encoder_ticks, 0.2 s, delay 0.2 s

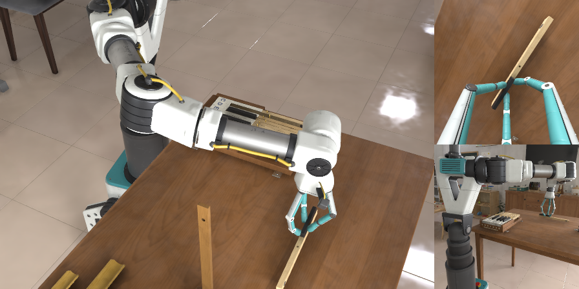R joints 102 56 -105 65 -83 80 14, 646 -425 787, 0 0 -100, -100 10 1, 22, tips 0 -6 199, 19 12 200, -20 11 199. Torso joints 244. Base. Camera 728 -1265 1764, -26 71 -66, 94 33 -2
3207,2688,851,2791,1103,2961,2205,22,0,-6,199,19,12,200,-20,11,199,244,0,0,2048

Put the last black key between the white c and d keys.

3292,2714,847,2937,1094,3021,2204,20,0,10,193,19,1,198,-20,0,198,245,0,0,2048
